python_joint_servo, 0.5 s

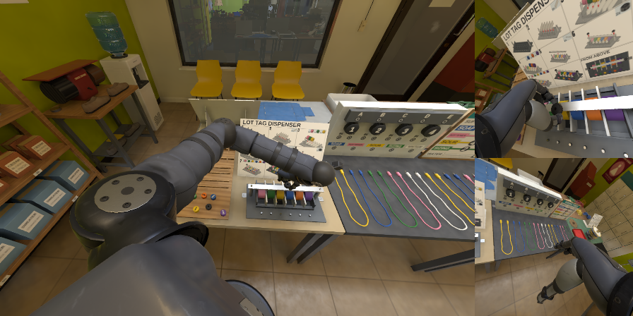R joints 110 54 -73 103 -99 95 -133, 532 -255 505, 0 0 -100, 100 0 0, 96, tips 15 -12 123, 21 106 124, 4 106 125, -13 107 122, -28 104 102. L joints 74 31 -94 99 49 -108 136, 528 188 131, 0 0 -100, -37 -93 0, 12, tips 15 -29 124, 16 -66 125, 6 -46 63, -10 -43 56, -22 -42 51. Torso joints 768. Base. Head 46 45. Camera 106 58 681, 49 50 -71, 72 -70 0
right.servo_j([1.921, 0.951, -1.276, 1.802, -1.725, 1.661, -2.321])
right.gripper.move(0.096)
right.move_thumb(0.015, -0.012, 0.123)
right.move_index(0.021, 0.106, 0.124)
right.move_middle(0.004, 0.106, 0.125)
right.move_ring(-0.013, 0.107, 0.122)
right.move_little(-0.028, 0.104, 0.102)
left.servo_j([1.285, 0.535, -1.635, 1.719, 0.858, -1.882, 2.375])
left.gripper.move(0.012)
left.move_thumb(0.015, -0.029, 0.124)
left.move_index(0.016, -0.066, 0.125)
left.move_middle(0.006, -0.046, 0.063)
left.move_ring(-0.010, -0.043, 0.056)
left.move_little(-0.022, -0.042, 0.051)
torso.move(0.768)
base.move(0.000, 0.000, 0.000)
head.move(0.802, 0.794)

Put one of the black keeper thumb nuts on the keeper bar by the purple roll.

right.servo_j([1.921, 0.952, -1.275, 1.803, -1.724, 1.660, -2.321])
left.servo_j([1.312, 0.161, -1.597, 1.137, 0.855, -1.809, 2.227])
left.gripper.move(0.000)
left.move_thumb(0.016, -0.038, 0.123)
left.move_index(0.017, -0.057, 0.123)
left.move_middle(0.006, -0.045, 0.063)
left.move_ring(-0.010, -0.042, 0.056)
left.move_little(-0.022, -0.042, 0.050)
head.move(0.799, 0.794)
